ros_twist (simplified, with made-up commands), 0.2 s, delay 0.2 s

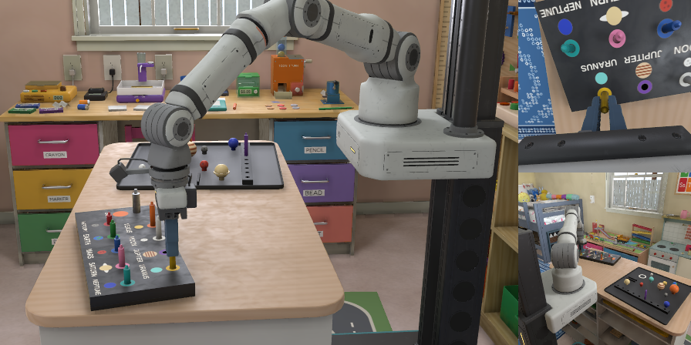R 580 485 67, 0 0 -100, 12 -99 0, 11. Base. Camera 527 1598 553, -9 -95 -30, -100 9 1

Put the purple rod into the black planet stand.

twist: {linear: {x: 0.000, y: 0.000, z: 0.000}, angular: {x: 0.00, y: 0.00, z: 0.00}}
gripper: {position: 0.024}
cmd_vel: {linear: {x: 0.000, y: 0.000}, angular: {z: 0.00}}
